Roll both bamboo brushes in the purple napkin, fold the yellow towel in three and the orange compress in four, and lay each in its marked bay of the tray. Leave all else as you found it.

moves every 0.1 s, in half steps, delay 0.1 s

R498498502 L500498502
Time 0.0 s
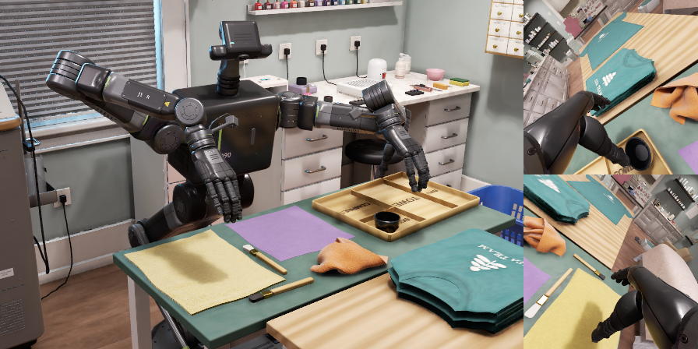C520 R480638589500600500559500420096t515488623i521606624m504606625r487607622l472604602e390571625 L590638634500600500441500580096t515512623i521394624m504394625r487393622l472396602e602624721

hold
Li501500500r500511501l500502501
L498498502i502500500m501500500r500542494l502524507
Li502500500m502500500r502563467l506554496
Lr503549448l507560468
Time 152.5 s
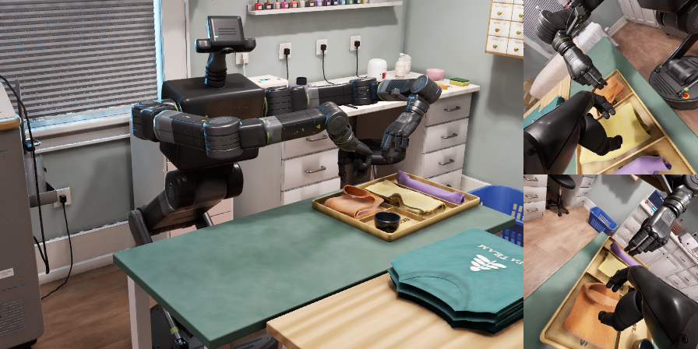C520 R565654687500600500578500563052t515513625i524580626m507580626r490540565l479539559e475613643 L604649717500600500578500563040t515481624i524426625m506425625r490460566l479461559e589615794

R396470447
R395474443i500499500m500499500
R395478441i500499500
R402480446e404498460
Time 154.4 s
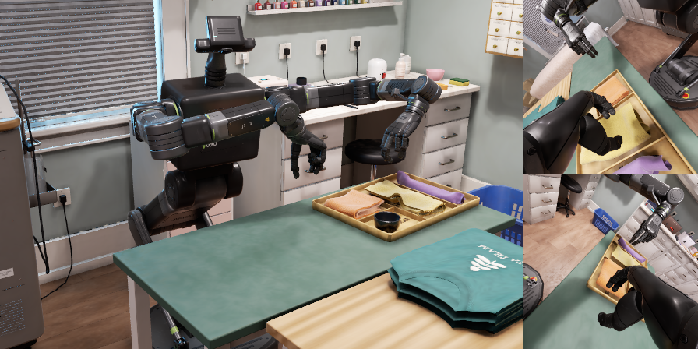C520 R533645669500600500578500563049t515514625i524578626m507579626r490540566l479539560e444609626 L604649717500600500578500563040t515481624i524426625m506425625r490460566l479461559e589615794

done
